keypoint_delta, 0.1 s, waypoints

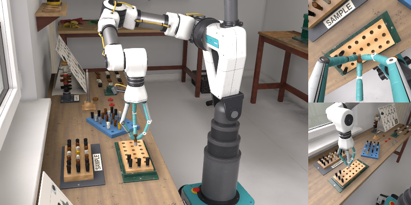R -53 594 1158, 1 100 1, 79 -1 62, 8, tips 0 -11 198, 9 5 199, -8 4 199. Base. Camera 700, 1 37 93, 100 -2 0

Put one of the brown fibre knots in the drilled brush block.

R510530450504499501490500495t500511496i484490493m515491493 B500500500
